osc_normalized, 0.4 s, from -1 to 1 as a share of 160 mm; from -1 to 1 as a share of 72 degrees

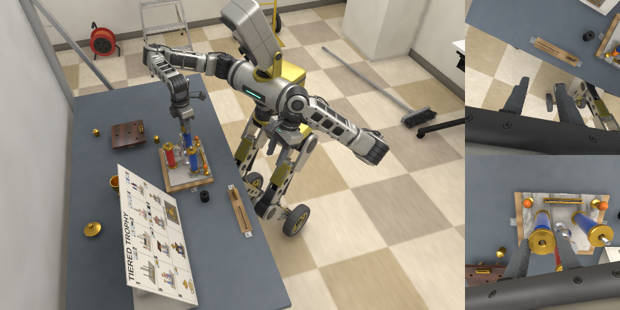R 355 -145 170, 0 0 -100, 26 97 0, 39. L 333 287 293, 28 -9 -95, -29 -96 0, 42. Base. Camera 943 733 1106, -47 -49 -73, -69 72 -4

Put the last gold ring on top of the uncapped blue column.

[0.002, -0.001, -0.063, 0.000, 0.000, 0.000, 0.47, 0.000, 0.000, 0.000, 0.000, 0.000, 0.000, 0.24, 0.000, 0.000, 0.000]
